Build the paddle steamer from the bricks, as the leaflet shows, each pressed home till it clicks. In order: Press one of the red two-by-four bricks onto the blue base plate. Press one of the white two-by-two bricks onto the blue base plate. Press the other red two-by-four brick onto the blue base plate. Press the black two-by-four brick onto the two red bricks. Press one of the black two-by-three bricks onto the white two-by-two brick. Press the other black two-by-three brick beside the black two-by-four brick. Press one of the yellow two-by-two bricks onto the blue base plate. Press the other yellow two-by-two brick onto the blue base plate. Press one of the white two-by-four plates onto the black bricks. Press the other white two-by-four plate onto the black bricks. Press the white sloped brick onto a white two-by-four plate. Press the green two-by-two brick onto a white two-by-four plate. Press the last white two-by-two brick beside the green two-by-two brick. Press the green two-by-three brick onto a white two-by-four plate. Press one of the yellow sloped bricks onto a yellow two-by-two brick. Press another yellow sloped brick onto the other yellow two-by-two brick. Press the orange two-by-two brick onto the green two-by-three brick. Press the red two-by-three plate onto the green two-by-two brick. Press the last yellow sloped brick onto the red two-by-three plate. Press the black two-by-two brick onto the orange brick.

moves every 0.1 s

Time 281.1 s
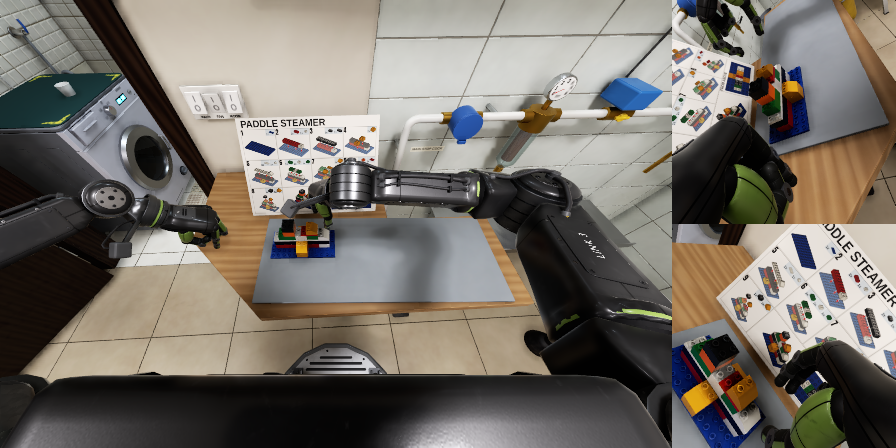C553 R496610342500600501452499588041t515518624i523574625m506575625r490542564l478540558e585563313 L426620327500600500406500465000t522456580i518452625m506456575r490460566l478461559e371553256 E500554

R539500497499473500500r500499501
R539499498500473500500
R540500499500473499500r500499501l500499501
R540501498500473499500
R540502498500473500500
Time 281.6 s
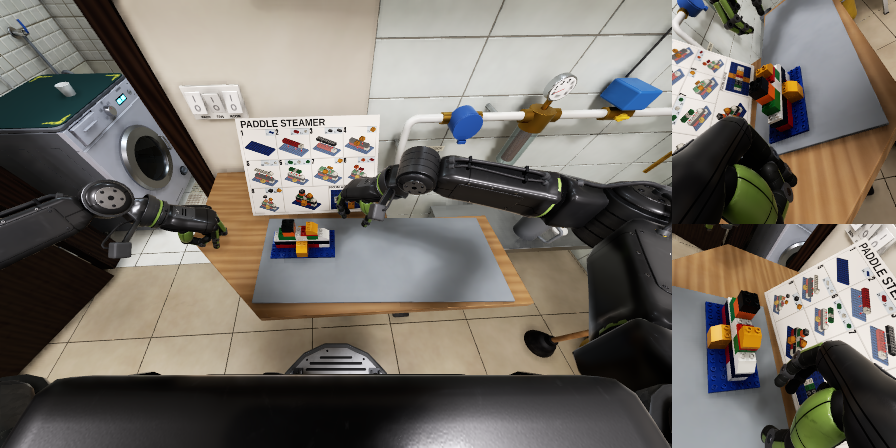C553 R517610341501600500416501554041t515518624i523574625m506575625r490540566l479539559e608559301 L426620327500600500406500465000t522456580i518452625m506456575r490460566l478461559e371553256 E500554

R539503498500473500500
R540505498500474500500
R540508498500475500500
R537513498500477500500
R531516497500480500500e505504493
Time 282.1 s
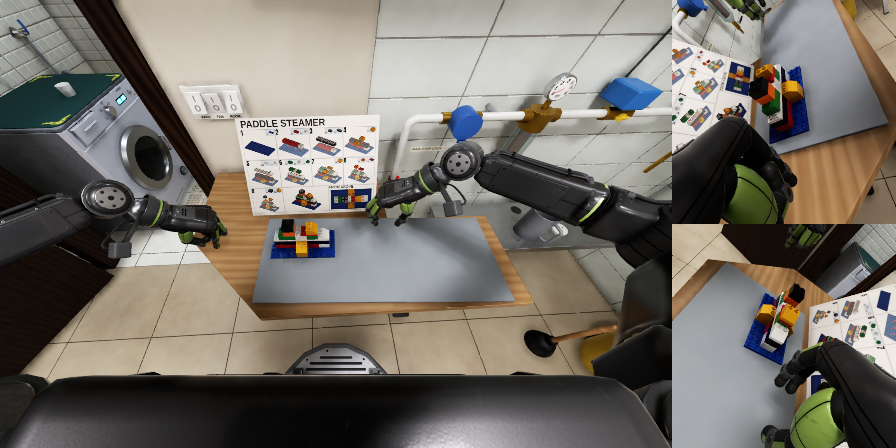C553 R537614341500600500401500511041t515518624i523574625m506575625r490540566l479539560e617560291 L426620327500600500406500465000t522456580i518452625m506456575r490460566l478461559e370553256 E500554

R520517498500487500500
R510514499500494499500
R503508499500498499500
R501502499
hold
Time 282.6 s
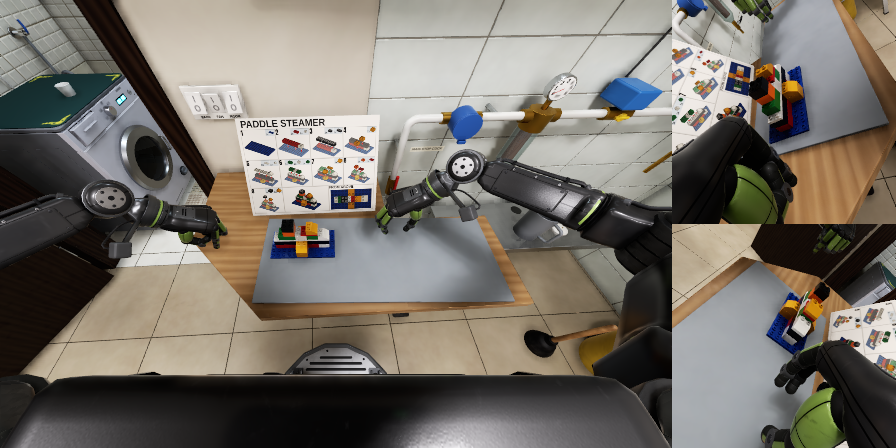C553 R543620341500600500400500499041t515518624i523574625m506575625r490540566l479539560e618561290 L426620327500600500406500465000t522456580i518452625m506456575r490460566l478461559e370553256 E500554

hold
Lt499500502i499497501
Lt499501515i499482504m500499511
Lt497517537i501468504m499486534
Lt495545541i502452500m499463547l501500500
Lt495551527i505459497m501443537
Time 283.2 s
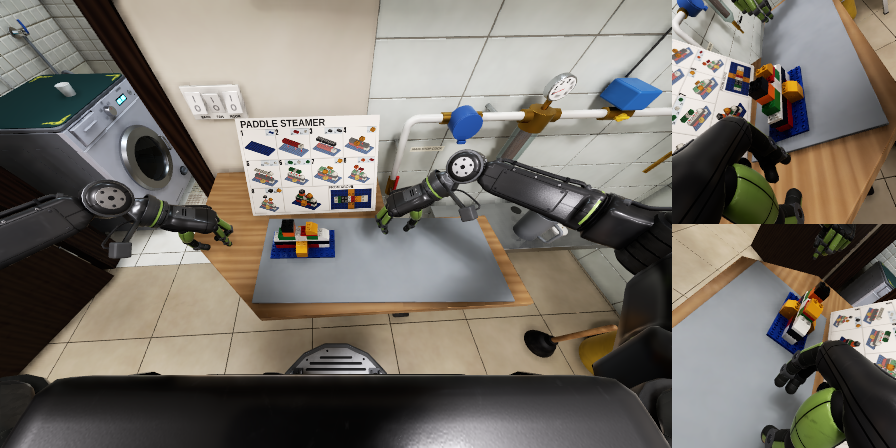C553 R543620341500600500400500499041t515518624i523574625m506575625r490540566l479539560e618561290 L426620327500600500406500465023t518472617i518423629m505444609r490460566l478461559e370553256 E500554

Lt497539507i506473496m501457517
Lt499518498i505488497m501474502
Lt500507498m501488499
hold
hold
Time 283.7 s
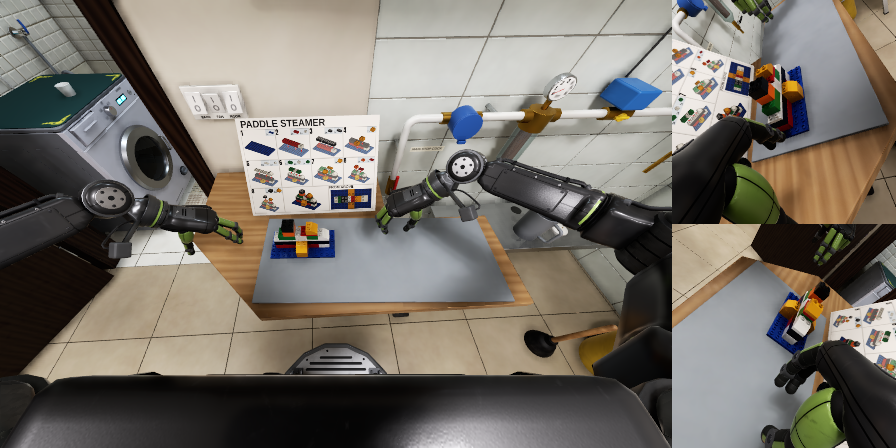C553 R543620341500600500400500499041t515518624i523574625m506575625r490540566l479539560e618561290 L426620327500600500406500465096t515512623i524394624m507394626r490460566l478461559e370553256 E500554

hold
hold
hold
hold
hold
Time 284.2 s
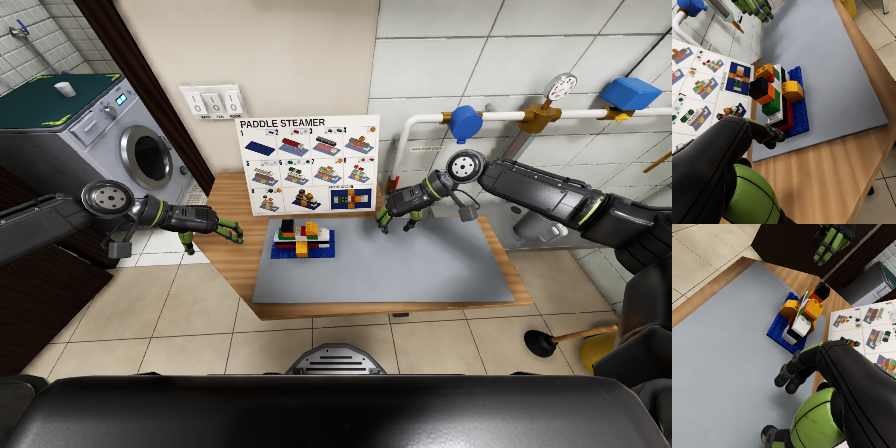C553 R543620341500600500400500499041t515518624i523574625m506575625r490540566l479539560e618561290 L426620327500600500406500465096t515512623i524394624m507393625r490460566l478461559e370553256 E500554

hold
hold
hold
hold
hold
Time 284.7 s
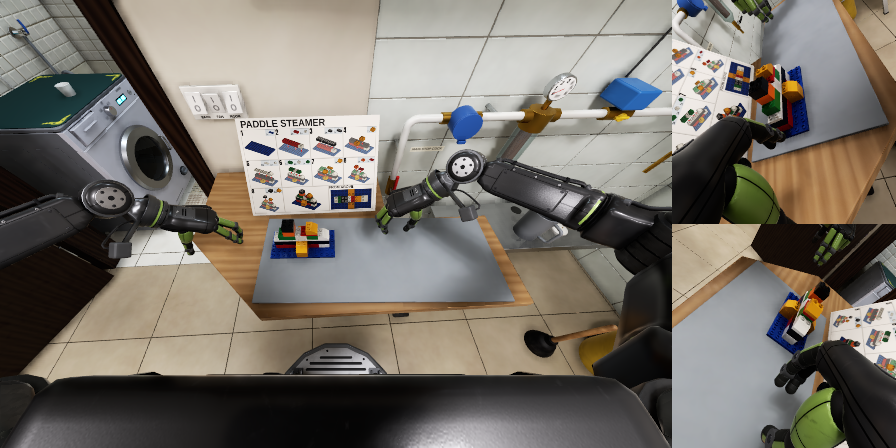C553 R543620341500600500400500499041t515518624i523574625m506575625r490540566l479539560e618561290 L426620327500600500406500465096t515512623i524394624m507393625r490460566l478461559e370553256 E500554

done
